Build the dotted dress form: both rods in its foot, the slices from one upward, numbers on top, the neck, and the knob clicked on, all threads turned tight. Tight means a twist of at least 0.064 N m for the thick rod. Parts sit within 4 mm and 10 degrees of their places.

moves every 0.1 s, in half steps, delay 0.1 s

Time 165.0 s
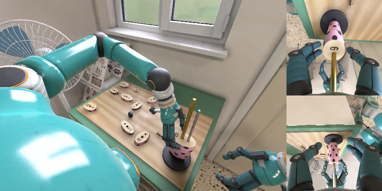C539 R564611293454583530444499417064t500459645i512540647m488540647e590549202 L531603321536591478557497582066t500542645i512459647m488459647e454540382

L443504567500486504500e417484518
L450514589498474508500e417486514
L469526602499464512500e438496507
L484534611501460512500e452502504
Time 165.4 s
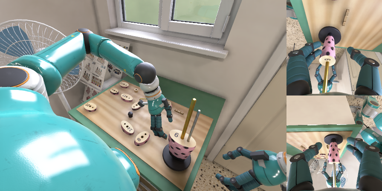C539 R564611293454583530444499417064t500459645i512540647m488540647e590550201 L520605338536592483544500590067t500543645i512459647m488459647e435537386

L492534613501458512500e468504502
L492536617501456514500e480506501
L494536618501456514500e490508501
L494538616501456514500e498510500
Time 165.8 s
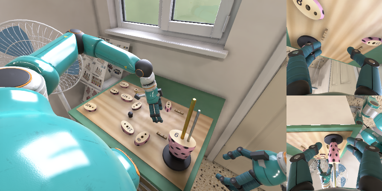C539 R564611293454584530444499417064t500459645i512540647m488540647e590550201 L517611360531595492517502599067t500543645i512459647m488458647e430538386

L494536616503456512500
L494536614503456512500
L494538614501456514500
L496536610501458512500
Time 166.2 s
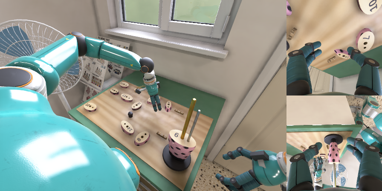C539 R564611293454584530444499417064t500459645i512540647m488540647e590549202 L515620386523597501483503599067t500543645i512459647m488458647e431541386

L495532598503462510500
L496526574502472508500
L498516544502484506500
L499506520502492502500
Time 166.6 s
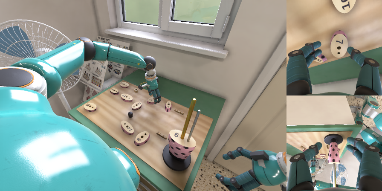C539 R564611293454584530444499417064t500459645i512540647m488540647e590549202 L514627407514599506457501590067t500543645i512459647m488458647e437546386

L500500506
hold
L500500500
hold
